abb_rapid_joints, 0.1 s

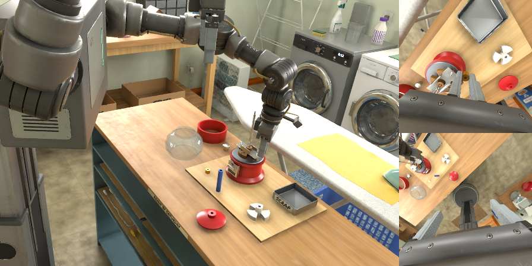R joints 161 9 -124 114 -40 56 -161, 379 -78 579, 0 0 -100, 0 -100 0, 110. L joints 86 9 -113 50 -72 13 107, 632 189 155, -5 2 -100, -46 -89 0, 17. Torso joints 869. Base. Camera 283 -896 828, 11 87 -49, 99 -7 8
T_ROB_R: MoveAbsJ [160.5,9.0,-123.6,113.5,-40.0,56.0,-160.7], vmax, fine, tool0;
T_ROB_R: g_MoveTo 110.0;
T_ROB_L: MoveAbsJ [86.0,8.6,-113.3,50.3,-71.8,12.8,106.7], vmax, fine, tool0;
T_ROB_L: g_MoveTo 17.0;
Set_torso [868.9];
Set_base [0.0,0.0,0.0];

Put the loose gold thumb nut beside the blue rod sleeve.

T_ROB_L: MoveAbsJ [85.1,7.7,-114.4,54.3,-69.7,10.9,100.8], vmax, fine, tool0;
T_ROB_L: g_MoveTo 12.5;
Set_base [-0.1,0.0,0.0];
